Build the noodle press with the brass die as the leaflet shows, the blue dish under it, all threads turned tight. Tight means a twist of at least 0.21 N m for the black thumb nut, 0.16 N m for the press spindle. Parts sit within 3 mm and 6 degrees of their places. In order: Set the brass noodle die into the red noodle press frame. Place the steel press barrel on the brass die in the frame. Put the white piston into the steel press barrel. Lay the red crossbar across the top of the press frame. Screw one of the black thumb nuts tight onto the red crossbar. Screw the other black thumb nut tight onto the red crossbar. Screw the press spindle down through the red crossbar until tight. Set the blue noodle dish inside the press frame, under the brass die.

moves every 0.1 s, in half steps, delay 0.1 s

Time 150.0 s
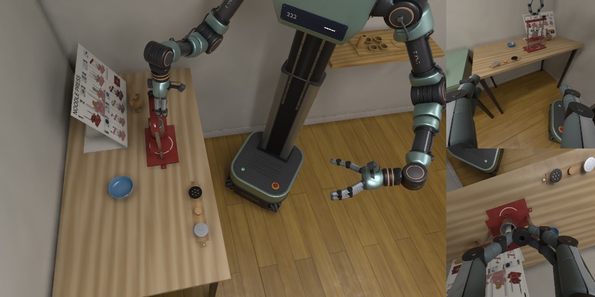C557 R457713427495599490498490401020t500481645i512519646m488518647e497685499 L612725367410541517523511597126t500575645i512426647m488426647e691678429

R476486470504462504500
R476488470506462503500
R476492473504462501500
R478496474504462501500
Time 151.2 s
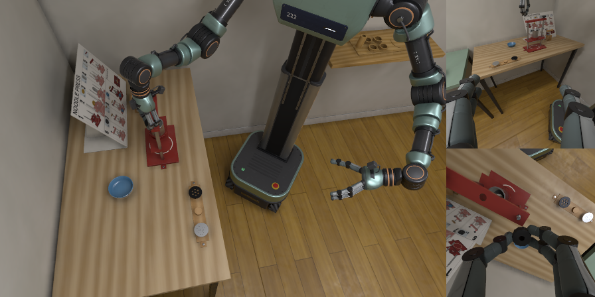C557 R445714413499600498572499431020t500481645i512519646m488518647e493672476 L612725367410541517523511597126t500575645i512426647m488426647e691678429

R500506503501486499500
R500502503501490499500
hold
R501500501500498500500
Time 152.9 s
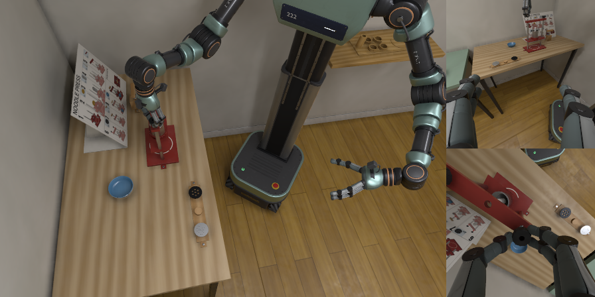C557 R449716418500600499577500437020t500481645i512519646m488518647e495676481 L612724367410541517523511597126t500575645i512426647m488426647e691678429

R501514501
R501516501
R500514503
R500508503
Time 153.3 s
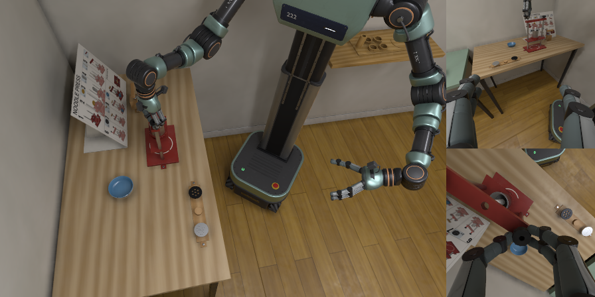C557 R449719418500600500577500437020t500481645i512519646m488518647e495677481 L612725367410541517523511597126t500575645i512426647m488426647e691678429

hold
R500500503
hold
hold
R500500503500516500500t500515494i500489496m500485494
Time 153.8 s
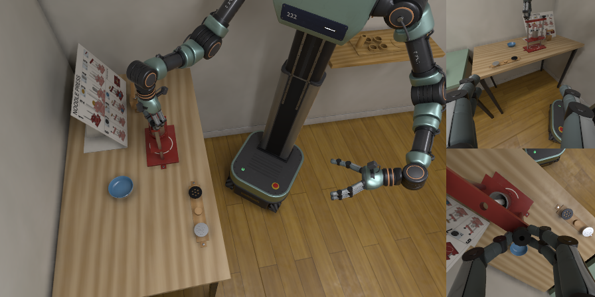C557 R449720418500600500577500437020t500481645i512519646m488518647e495677481 L612725367410541517523511597126t500575645i512426647m488426647e691678429

R501500504500534500500t500517494i500488496m500484494
R501500504500558500500t500519492i500486495m500482493
R501500504500576500500
R501500504500592500500t500522490i500484494m500480492
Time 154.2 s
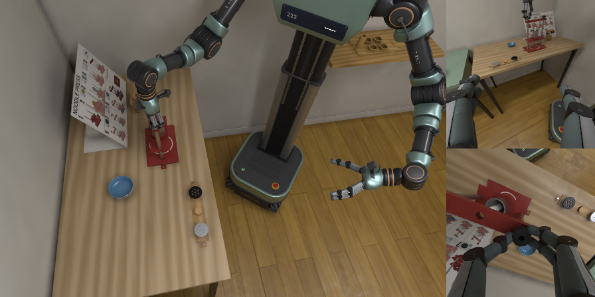C557 R449720418500600500549500413020t500481645i512518646m488518646e495677481 L612725367410541517523511597126t500575645i512426647m488426647e691678429

R501500504500602500500t500524489i500482493m500478491
R503500503499606499500
R503500503499606499500
R503500503500606497500
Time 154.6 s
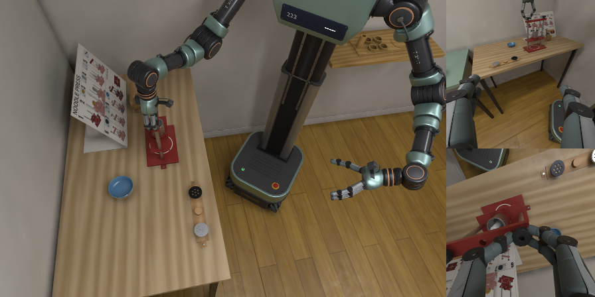C557 R449720418500600499477499403019t500481645i512518646m488518646e495677482 L612725367410541517523511597126t500575645i512426647m488426647e691678429

R503500503501608499500
R503500503500608500500
R503500503500606500500
R503500503500608500500
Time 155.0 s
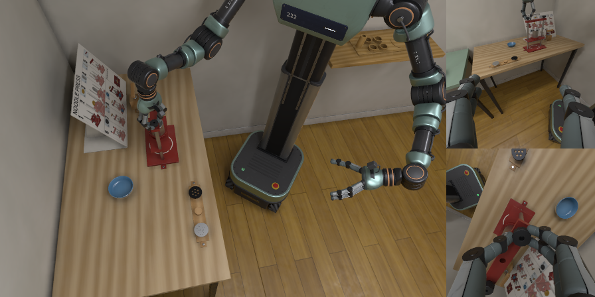C557 R450720418500600500416500445019t500481645i512518646m488518646e496677481 L612725367410541517523511597126t500575645i512426647m488426647e691678429

R501500501500606500500
R501500501499606499500
R501500501499608499500
R501500501500608500500
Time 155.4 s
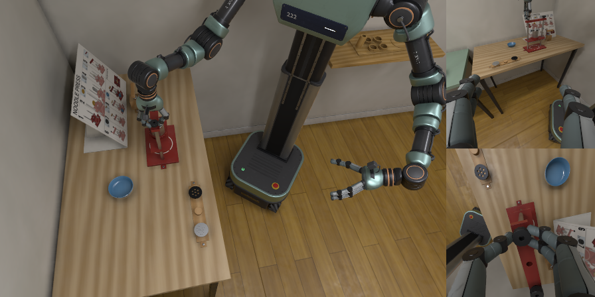C557 R450720418500600499402500517019t500481645i512518646m488517646e496677481 L612725367410541517523511597126t500575645i512426647m488426647e691678429

R501500501500608500500
R500500500499606499500
R500500500499606499500
R500500500500608500500
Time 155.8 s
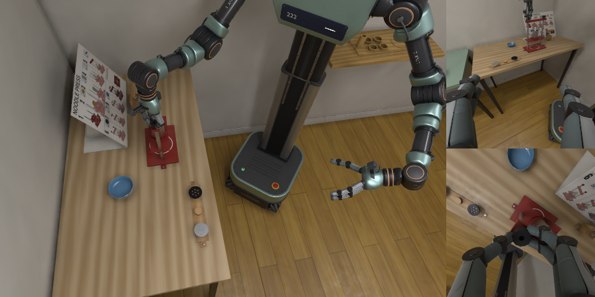C557 R450720417500600500434500575019t500481645i512518646m488518646e496677481 L612725367410541517523511597126t500575645i512426647m488426647e691678429

R500500500500606500500
R499500501500606500500
R499500501499604499500
R500502503500590500500
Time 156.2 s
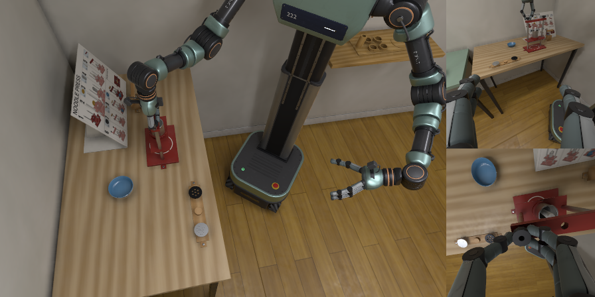C557 R449720417500600500512500599019t500481645i512518646m488518646e496677480 L612725367410541517523511597126t500575645i512426647m488426647e691678429

R500502503500566500500
R500500503500538500500
hold
hold
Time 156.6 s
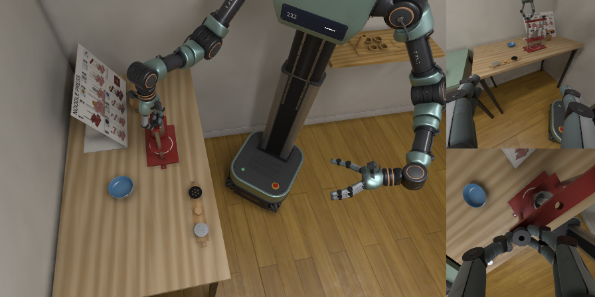C557 R449720417500600500542500591019t500481645i512518646m488517646e495677480 L612725367410541517523511597126t500575645i512426647m488426647e691678429

hold
Rt500513495i500491497m500489496
R501502501500498500500t500501500i500499500m500499500
R501502501500490500500t500499500i500501500m500501500
R501500501500474500500t500498500i500503500m500503500
R501500501500442500500t500497500i500503500m500504500
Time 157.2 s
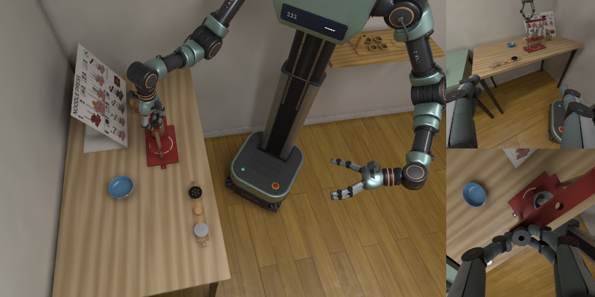C557 R449720417500600500535500594024t500479646i512520646m488519647e496677480 L612725367410541517523511597126t500575645i512426647m488426647e691678429

R501500501499410501500t500497500i500503500
R503498503499390501500
R501498504500388500500
R501496504500390500500m500501500
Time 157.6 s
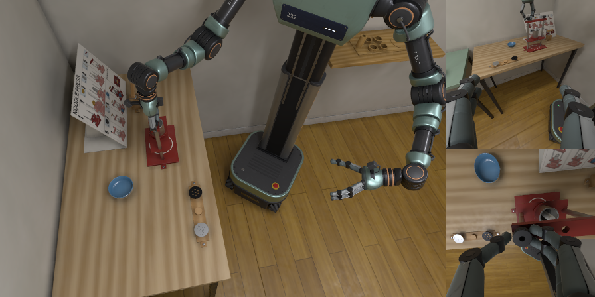C557 R450720417500600500475500597029t500476646i512523646m488522647e496677481 L612725367410541517523511597126t500575645i512426647m488426647e691678429

R501496504500388500500t500499500m500501500
R501498504500386500500m500501500
R501498504500388500500i500501500
R501498504499386501500
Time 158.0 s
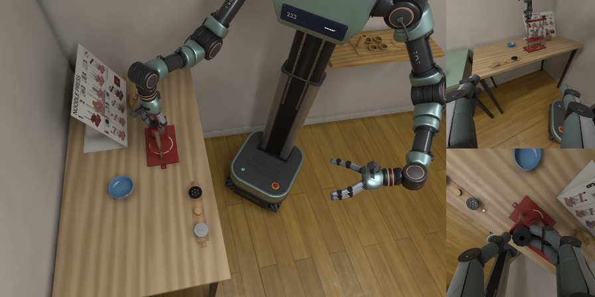C557 R450720417500600500413500550031t500475646i512523646m488523647e496677481 L612725367410541517523511597126t500575645i512426647m488426647e691678429

R500498506499388501500
R500498506500388500500
R499498504500386500500
R499498504500386500500
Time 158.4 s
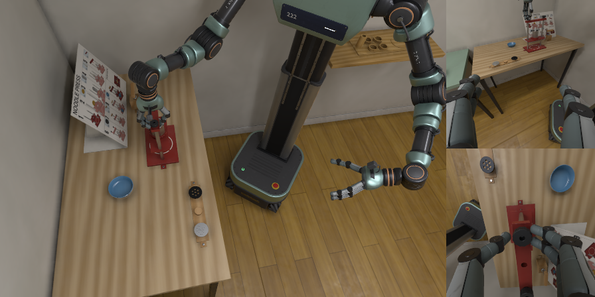C557 R450720418500600500407500462031t500475646i512524646m488524647e496678481 L612724367410541517523511597126t500575645i512426647m488426647e691678429

R499498504500388500500
R500498503500388500500
R499498501500390500500
R497498503500388500500
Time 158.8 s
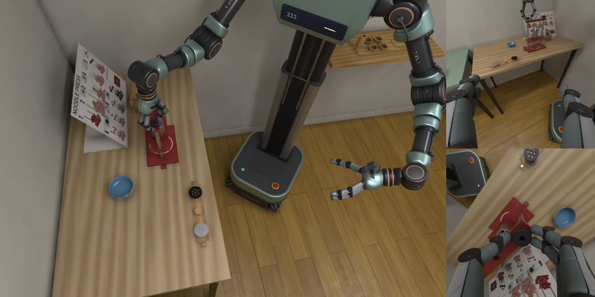C557 R449720418500600500462500408031t500475646i512524646m488524647e496677481 L612725367410541517523511597126t500575645i512426647m488426647e691678429

R497498503500388500500
R499498501500388500500
R499498501500388500500
R499498501499390501500
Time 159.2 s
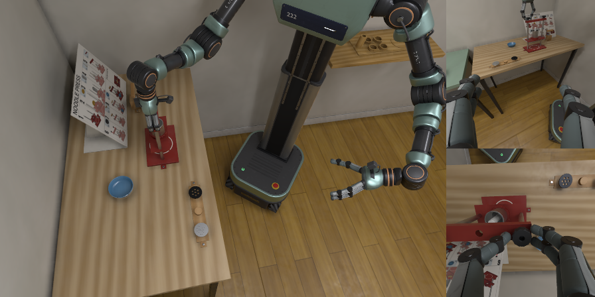C557 R449720418500600500531500405031t500475646i512524646m488524647e495677481 L612725367410541517523511597126t500575645i512426647m488426647e691678429

R499498501499388501500
R501498501500390500500
R501498501500386500500
R500498500500386500500
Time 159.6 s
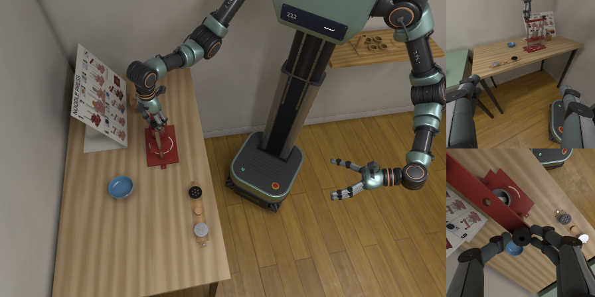C557 R449720418500600500594500465031t500475646i512524646m488524647e495677481 L612725367410541517523511597126t500575645i512426647m488426647e691678429

R500498500500388500500
R501498501500390500500
R503498503499392501500
R501498501499406501500
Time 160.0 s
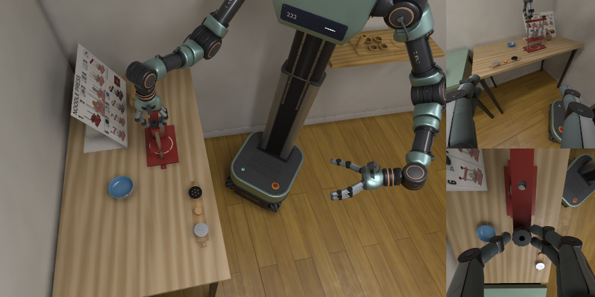C557 R449720417500600500591500542031t500475646i512524646m488524647e495677481 L612725367410541517523511597126t500575645i512426647m488426647e691678429

R501498501500426500500
R501498501500456500500
hold
hold
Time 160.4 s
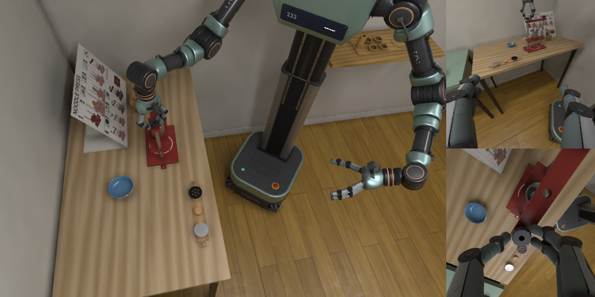C557 R449720417500600500571500571031t500475646i512524646m488524647e495677480 L612725367410541517523511597126t500575645i512426647m488426647e691678429

hold
Rt500505500i500496500m500495500
R500498503500502500500
R500498503500506500500t500505500i500496500m500495500
R500498503500518500500t500505500i500496500m500495500
